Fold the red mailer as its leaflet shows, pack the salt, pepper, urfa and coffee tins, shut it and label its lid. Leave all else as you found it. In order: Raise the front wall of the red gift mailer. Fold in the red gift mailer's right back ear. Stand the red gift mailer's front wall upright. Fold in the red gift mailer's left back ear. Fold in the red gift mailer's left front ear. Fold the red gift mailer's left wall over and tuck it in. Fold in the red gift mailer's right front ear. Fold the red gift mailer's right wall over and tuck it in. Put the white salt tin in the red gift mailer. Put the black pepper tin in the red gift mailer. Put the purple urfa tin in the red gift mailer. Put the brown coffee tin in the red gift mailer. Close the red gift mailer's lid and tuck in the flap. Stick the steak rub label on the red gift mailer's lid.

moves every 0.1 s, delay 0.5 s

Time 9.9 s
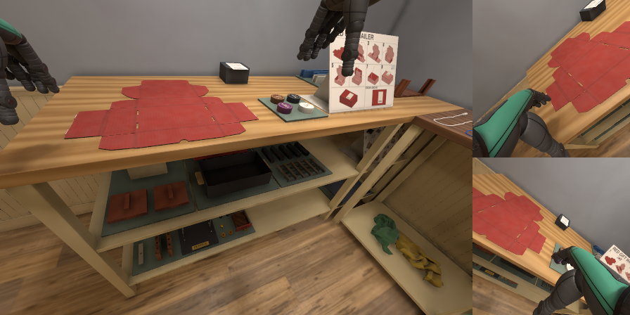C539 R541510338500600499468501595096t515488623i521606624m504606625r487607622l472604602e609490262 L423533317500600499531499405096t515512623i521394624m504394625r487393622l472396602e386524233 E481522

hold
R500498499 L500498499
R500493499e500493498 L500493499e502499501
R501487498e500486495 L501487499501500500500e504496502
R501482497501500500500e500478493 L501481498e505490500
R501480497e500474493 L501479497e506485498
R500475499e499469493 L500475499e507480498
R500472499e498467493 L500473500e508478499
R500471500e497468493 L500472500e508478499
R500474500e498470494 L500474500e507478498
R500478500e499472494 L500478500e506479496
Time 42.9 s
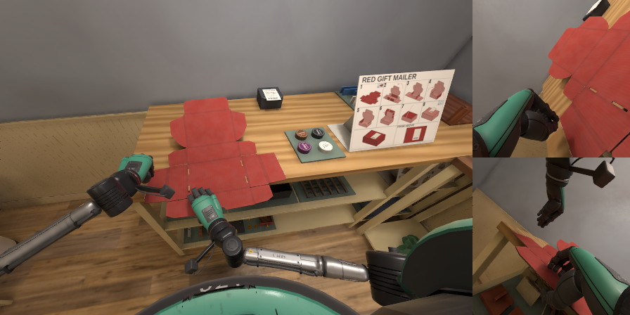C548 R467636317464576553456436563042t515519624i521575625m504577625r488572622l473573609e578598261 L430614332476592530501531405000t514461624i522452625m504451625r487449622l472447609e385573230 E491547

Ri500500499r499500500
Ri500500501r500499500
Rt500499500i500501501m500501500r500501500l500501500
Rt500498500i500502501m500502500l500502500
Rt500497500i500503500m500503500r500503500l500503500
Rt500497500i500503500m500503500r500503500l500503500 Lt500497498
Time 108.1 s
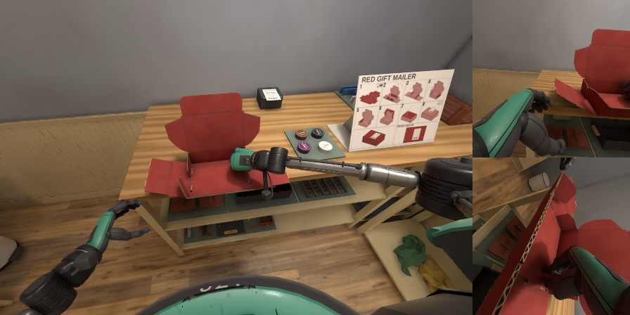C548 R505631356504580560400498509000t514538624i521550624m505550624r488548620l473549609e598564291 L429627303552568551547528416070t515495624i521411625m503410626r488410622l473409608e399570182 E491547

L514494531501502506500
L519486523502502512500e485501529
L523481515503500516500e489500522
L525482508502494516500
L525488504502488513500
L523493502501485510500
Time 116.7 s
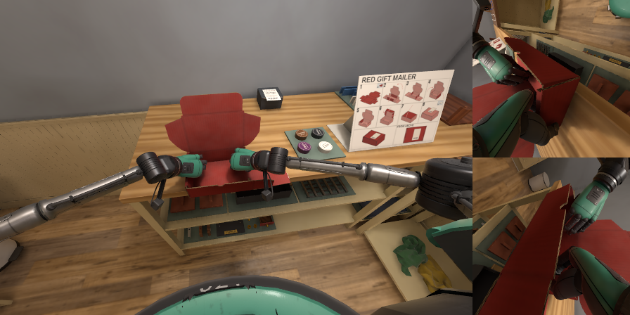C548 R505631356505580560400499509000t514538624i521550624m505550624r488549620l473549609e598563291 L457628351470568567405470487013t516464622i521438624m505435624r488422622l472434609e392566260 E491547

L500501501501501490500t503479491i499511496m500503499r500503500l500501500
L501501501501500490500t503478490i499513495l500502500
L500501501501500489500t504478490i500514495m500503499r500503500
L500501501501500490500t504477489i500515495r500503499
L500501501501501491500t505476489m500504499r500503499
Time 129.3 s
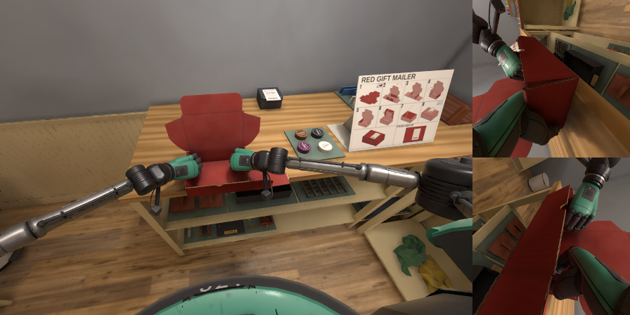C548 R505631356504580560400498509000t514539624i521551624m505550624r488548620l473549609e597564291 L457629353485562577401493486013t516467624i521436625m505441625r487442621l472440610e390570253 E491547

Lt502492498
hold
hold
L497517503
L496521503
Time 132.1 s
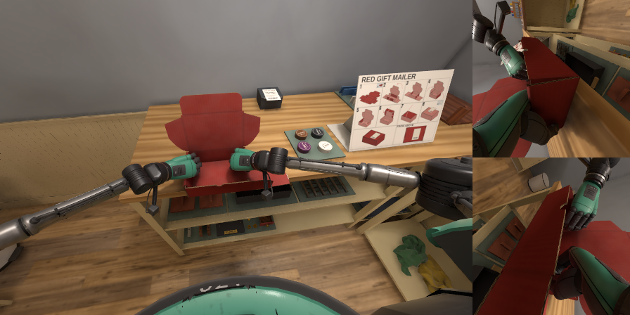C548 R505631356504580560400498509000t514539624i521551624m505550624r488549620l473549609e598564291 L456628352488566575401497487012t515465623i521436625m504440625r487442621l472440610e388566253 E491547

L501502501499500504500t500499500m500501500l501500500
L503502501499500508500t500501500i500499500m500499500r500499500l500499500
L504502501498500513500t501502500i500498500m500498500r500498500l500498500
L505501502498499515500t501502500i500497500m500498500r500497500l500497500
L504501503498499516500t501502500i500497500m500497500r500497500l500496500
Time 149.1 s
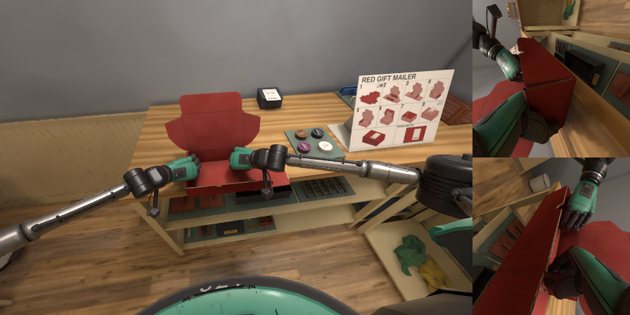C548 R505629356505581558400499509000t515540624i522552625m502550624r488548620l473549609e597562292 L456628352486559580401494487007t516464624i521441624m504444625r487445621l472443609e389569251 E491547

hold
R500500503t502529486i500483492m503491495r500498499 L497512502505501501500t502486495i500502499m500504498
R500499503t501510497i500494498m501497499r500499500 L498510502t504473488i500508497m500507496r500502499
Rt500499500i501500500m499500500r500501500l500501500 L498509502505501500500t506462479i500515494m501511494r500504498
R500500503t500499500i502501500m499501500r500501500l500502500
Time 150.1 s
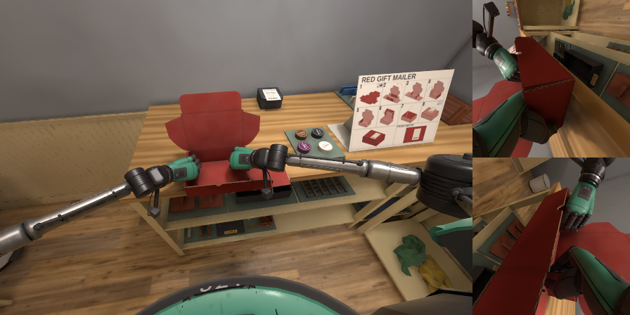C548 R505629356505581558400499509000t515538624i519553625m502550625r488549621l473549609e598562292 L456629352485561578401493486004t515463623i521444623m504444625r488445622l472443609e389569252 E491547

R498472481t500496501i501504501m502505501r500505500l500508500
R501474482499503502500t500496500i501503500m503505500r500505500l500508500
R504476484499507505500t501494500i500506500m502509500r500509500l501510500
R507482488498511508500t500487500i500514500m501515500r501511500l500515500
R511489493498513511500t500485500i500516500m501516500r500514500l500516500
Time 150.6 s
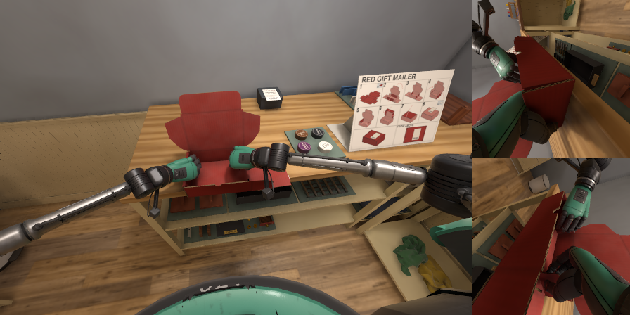C548 R505625353505581558400499509008t515534623i520559624m501556624r487555621l472555609e600561291 L456629351486560578401494487003t515462623i521444623m504444625r487445622l472443609e389569252 E491547

R513495496497514512500t500490500i500510500r500513500
R513498498497515512500
R512498499498515512500
R513498499498515511500
R513498498498515511500
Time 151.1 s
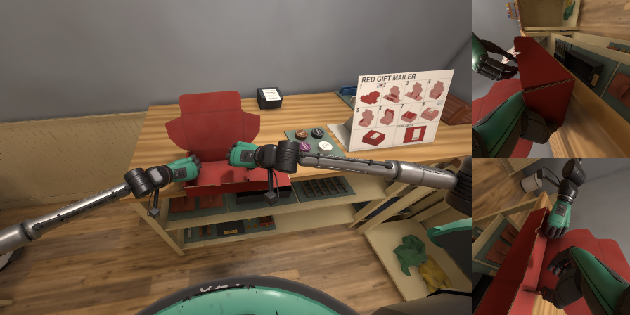C548 R506612344504582557402493517038t515520624i521573625m503572625r488571622l472575609e606558286 L456629352486560579401494487003t515462623i521444623m504444625r487445622l472443609e389568252 E491547

R513498498498515512500
R513498499498515512500
R513498499498515512500
R513498499497515512500e506497490
R513498498497514512500
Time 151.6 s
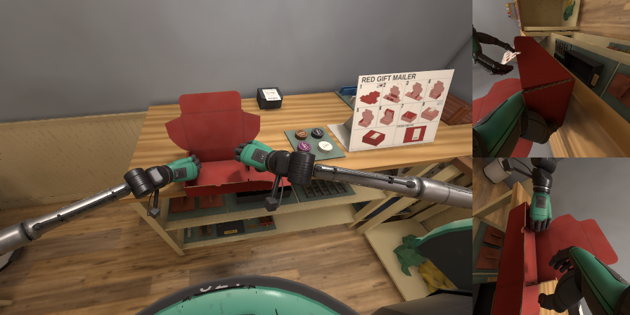C548 R512610342501585552413475542058t515510624i521583625m504583625r488584622l472586609e611560277 L456629352486560579401494487003t515462623i521444623m504444625r487445622l472443609e389568252 E491547

R513497499498514511500
R513498498498515511500
R513498498498515512500
R513498498498515512500
R513498499498515512500
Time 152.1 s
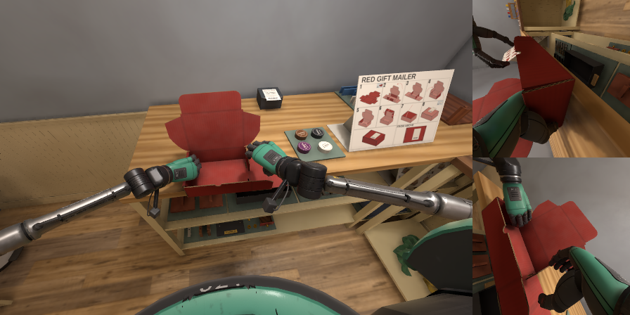C548 R519609340496587549434461564058t515510624i521583625m504583625r488584622l472586609e615560270 L456629352486560579401494487003t515462623i521444623m504444625r487445622l472443609e389568252 E491547

R512498499497514511500
R508499500498509507500
hold
hold
hold
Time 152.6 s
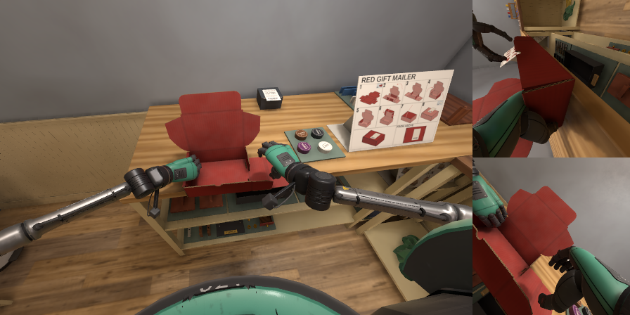C548 R526607338491587548462453580058t515510624i521583625m504583625r488584622l472586609e618559265 L456629352486560579401494487003t515462623i521444623m504444625r487445622l472443609e389568252 E491547

hold
hold
R499500501
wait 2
R499500501
hold
R499502500
R495511495
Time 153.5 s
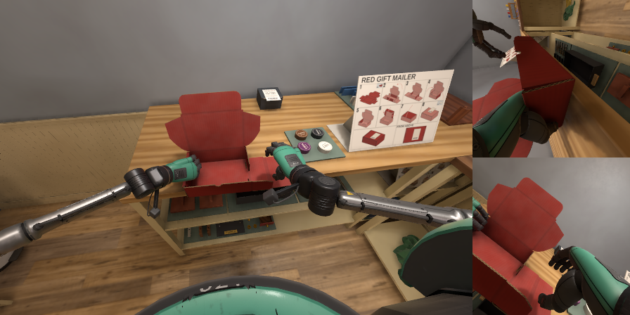C548 R529606338488587547478451585058t515510624i521583625m504583625r488584622l472586609e619559264 L456629352486560579401494487003t515462623i521444623m504444625r487445622l472443609e389568252 E491547

R491522489
R490528491500501500500
R493528499
R497518514
R498508525
R494500532e490507515
R488499531
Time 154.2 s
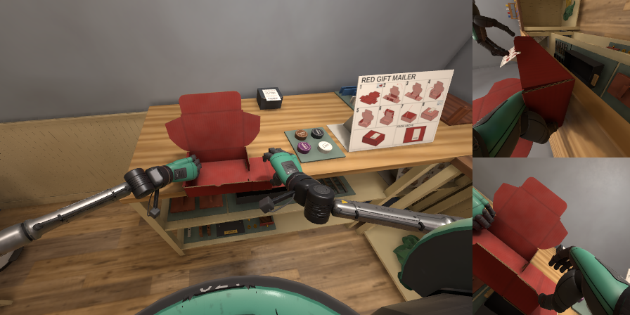C548 R527612334488587547478452585058t515510624i521583625m504583625r488584622l472586609e618562263 L456629352486560579401494487003t515462623i521444623m504444625r487445622l472443609e389568252 E491547

R481499527
R476499522
R472500516t500502500
R470501510t500502501
R469503502499500500500t501503501
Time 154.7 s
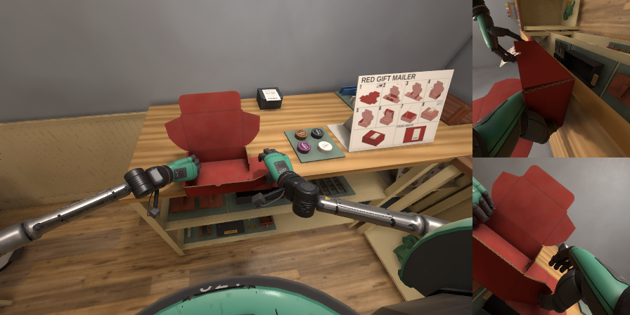C548 R524618343488587547479451585059t515509624i521583625m504583625r488584622l472586609e613569265 L456629352485560578401493487003t515462623i521444623m504444625r487445622l472443609e389568252 E491547

R470506497498500499500 L499509502
R473509493493500498500e478511511
R476510490488501497500e479507513
R481510488486500497500e483504512 Lr501505498
R486508488488500497500t501499499
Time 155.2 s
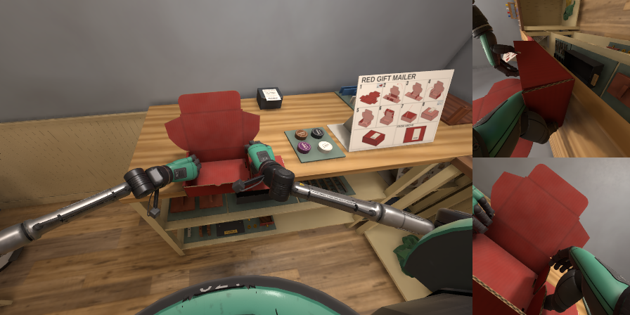C548 R512618351488587547479451585059t514510625i521583625m504583625r488584622l472586609e602578273 L456629352486560579401494487003t515462623i521444623m504444625r487445622l472443609e389569252 E491547

R492505492492500498500
R496502496495500499500t501498499
R498502497496500499500t501498500
R497502497497500499500t501498500
R498501498t501498500
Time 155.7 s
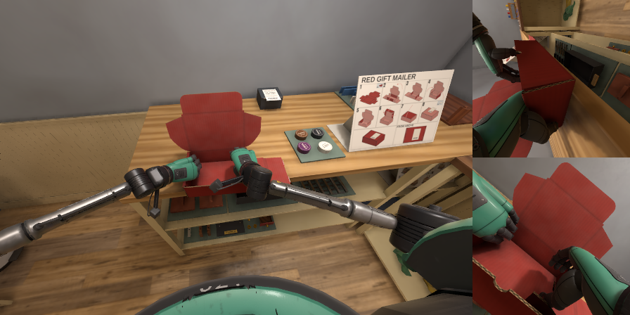C548 R500622346492594532477467591056t515512625i521583625m504583625r488584622l472586609e591583278 L456629352486560579401494487003t515462623i521444623m504444625r487445622l472443609e389568252 E491547

R500500501500500500500t501498500
R505497509506500502500t501497500
R512494517513501503500t500497500
R519491518517500504500
R523489516516500504500t499499500
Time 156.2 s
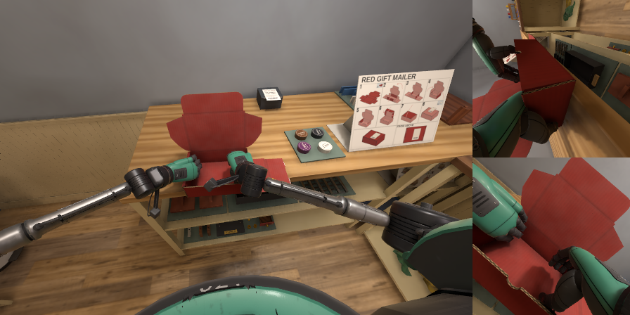C548 R498623343494597525476474594057t515511624i521583625m504583625r488584622l472586609e588584280 L457629352486560579401494488003t515462623i521444623m504444625r488444622l472443609e388568252 E491547

R526491512511500503500
R527494508t499501500
R528497503501500500500e524482493
R526499499
R517500498
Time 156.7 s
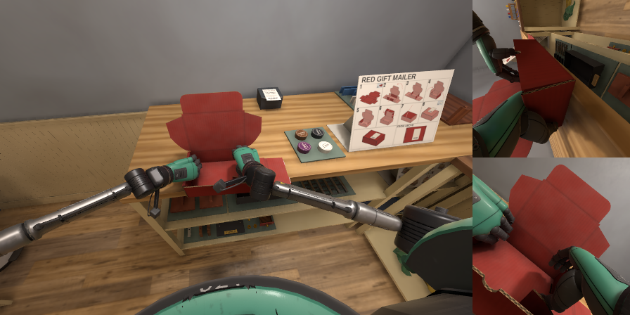C548 R503620349490591541478458588059t516509624i521583625m504583625r488584622l472586609e592583277 L457629352486560579401494487003t515462623i521443623m504444625r488444622l472443609e389569252 E491547

hold
hold
hold
hold
R507501497497502506500t500495500i500506500m500506500r500506500l501503500
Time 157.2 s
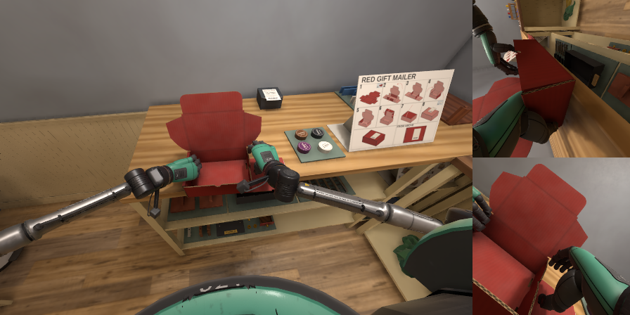C548 R517617351488587547479451585059t515510624i521583625m504583625r488584622l472586609e604576272 L457629352486560579401494487003t515462623i521443623m504444625r488444622l472443609e389569252 E491547

R514502493493503512500t500498500i500503500m500503500r500503500l500503500
R517503491489502514500t500496500i500505500m500505500r500505500l500505499
R516502492486499513500t500497500i500502500l500503499
R515502493484497512500i500502500r500502500
R515502493484496512500
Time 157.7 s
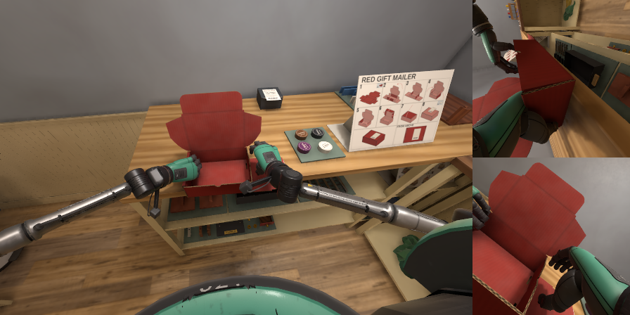C548 R518617350488587547479451585059t515510624i521583625m504583625r488584622l472586609e606575271 L457629352486560579401494487003t515462623i521443623m504444625r488444622l472443609e389569252 E491547

R515503493484497513500
R516503492485498513500
R517503491486499514500
R518504490488500515500
R519504490490502516500
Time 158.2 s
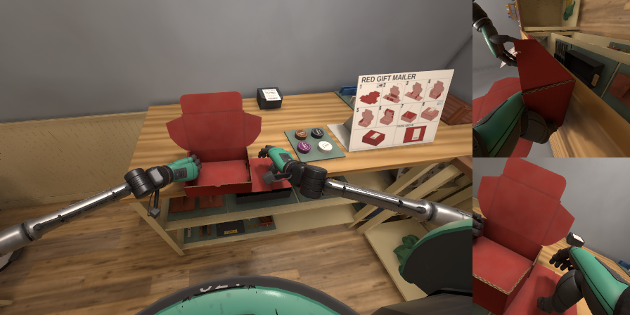C548 R525618345468591527489468594070t515504624i521589625m504589625r487590622l472591608e614565267 L456629352486560579401494487003t515462623i521443623m504444625r488444622l472443609e389569252 E491547

R518504490491504516500
R516504491494506514500
R512503491496507512500
R510503491497507511500e504497486
R509503492498508510500e503502484
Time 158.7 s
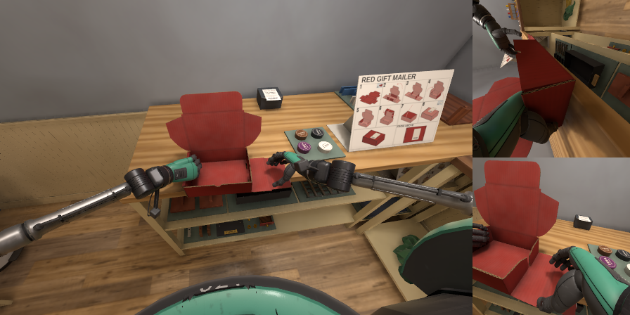C548 R533619339445583506493489599070t515504624i521589625m504589625r487590622l472592608e622552263 L456629352486560579401494487003t515462623i521443623m504444625r488444622l472443609e389569252 E491547

R508504493499509509500
R508504493499509508500
R509506492500511508500
R512509489501515508500e490536447
R514512486502518508500
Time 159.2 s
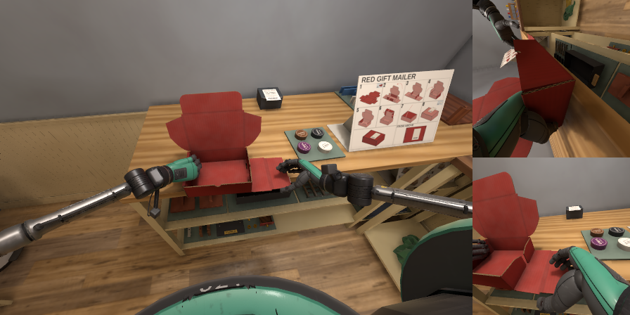C548 R540620334428569506505497600070t515504624i521589625m504589625r487590622l472592608e625546256 L456629352486560579401494487003t515462623i521443623m504444625r488445622l472443609e389569252 E491547

R514513485503518506500
R514519484503515504500
R515527482502510502500
R512526485501505501500
hold
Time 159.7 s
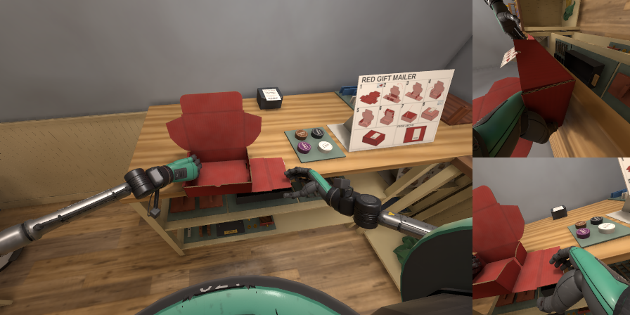C548 R545623329422558522526499597070t515504624i521589625m504589625r487590622l472592608e624556240 L456629352486560579401494487003t515462623i521443623m504444625r488445622l472443609e389569252 E491547

R501504500
R499500502
hold
hold
hold
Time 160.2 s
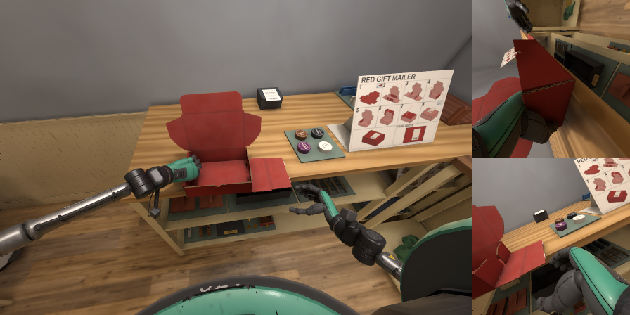C548 R552633321425553539544496590070t515504624i521589625m504589625r487590622l472592608e608573212 L456629352486560579401494487003t515462623i521443623m504444625r488445622l472443609e389569252 E491547

hold
R499500501
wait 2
R499502502
R495511505 L498509502504500502500
R490520509 L498509502504500504500
R486519512
R484513514 L498509502
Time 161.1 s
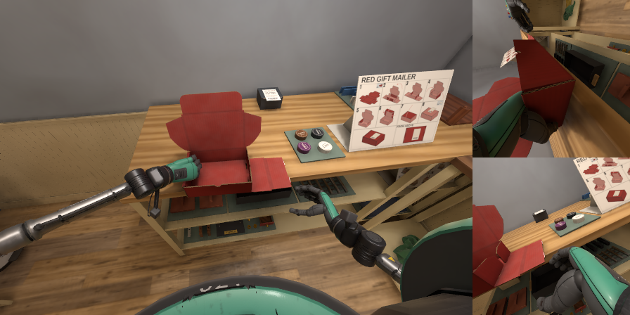C548 R552633321425553539544497590070t515504624i521589625m504589625r487590622l472592608e607574211 L456629352486560579401494487003t515462623i521443623m504444625r488445622l472443609e389569252 E491547

R482506514 L497509502504500501500
R482500514500500499500
R489488510502497494500
R496477506505494490500e524482517
R499475504507492486500 L498509502
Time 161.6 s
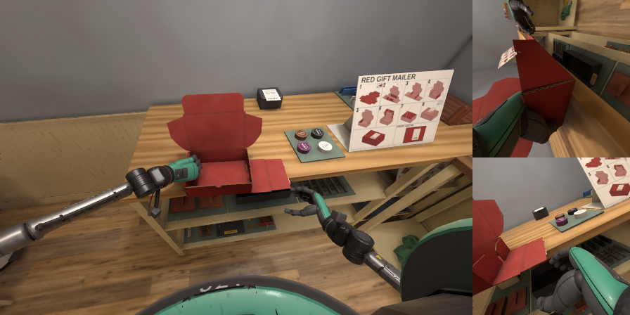C548 R548638324424553539544497590070t515504624i521589625m504589625r487590622l472592608e603579213 L457629352484559579401491487003t515462623i521443623m504444625r488445622l472443609e389569252 E491547

R497478504507492485500
R494480503507492484500
R490480503508492484500
R484479502508494484500i501500500
R479479501507497484500
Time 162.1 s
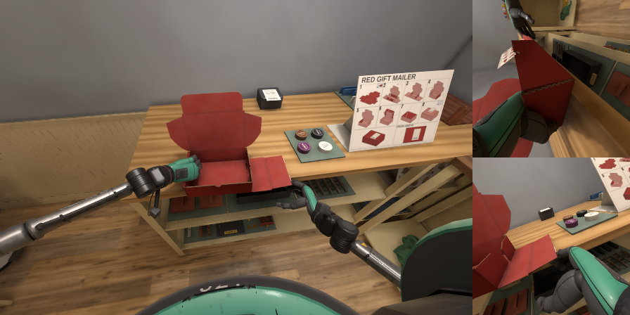C548 R543636329427557538540490591070t515504624i521589625m504589625r487590622l472592608e607579222 L457629352484559579401491488003t515462623i521443623m504444625r488445622l472443609e389569252 E491547

R476482500506502484500
R475486499505508485500e489519512
R475491498504513488500e476534502
R476494498504515491500e465543495
R476496498503516492500e456546492
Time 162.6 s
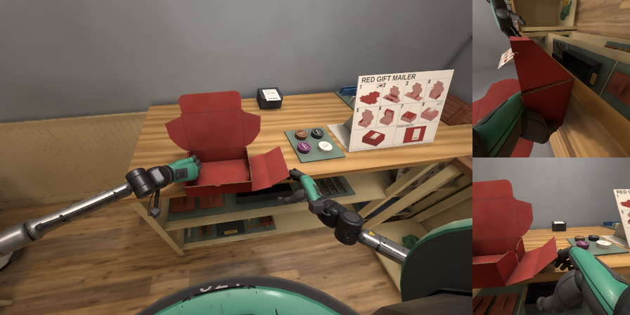C548 R539625330440570538522469592071t515504624i521590625m504589625r487590622l472592608e617570232 L456629352484559579401491488003t515462623i521443623m504444625r488445622l472443609e389569252 E491547

R474497500501517492500e449545496
R471496506498515492500
R471496511495512494500
R481497510496507496500
R492499505
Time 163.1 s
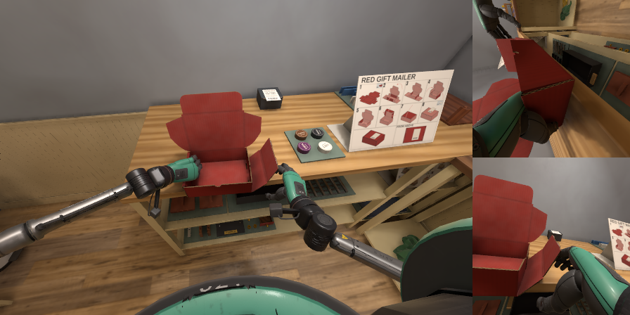C548 R529619329464578551527456586071t515504624i521589625m504589625r487590622l472592608e609580236 L457629352484559579401491488003t515462623i521443623m504444625r488445622l472443609e389569252 E491547

hold
hold
Ri500499500
hold
hold
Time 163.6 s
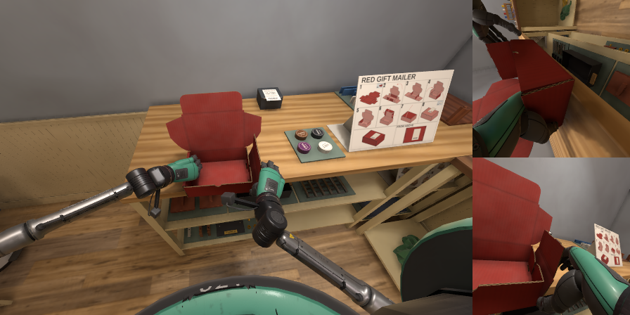C548 R517617331486582555541454579071t515504624i521589625m504589625r487590622l472592608e585598237 L457629352484559579401491488003t515462623i521443623m504444625r488445622l472443609e389569252 E491547

R500501502
Ri499500500
hold
hold
R496500510497494499500
